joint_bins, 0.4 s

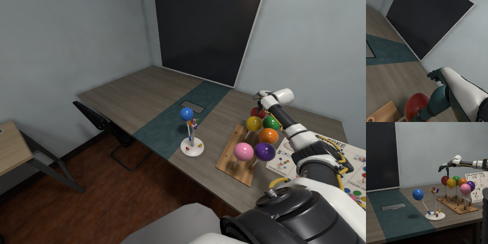R joints 12 67 69 42 -39 23, 467 -756 287, 25 -23 -94, 79 -51 34, 96, tips 15 -12 123, 21 105 124, 4 106 125, -13 107 122, -27 101 104. Torso joints 394. Base. Camera 72 -42 750, 66 -30 -69, -42 -91 0

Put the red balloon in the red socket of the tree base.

97 142 121 155 158 136 254 128 128 128 128 128 128 128 128 128 128 128 128 128 128 128 128 128 128 128
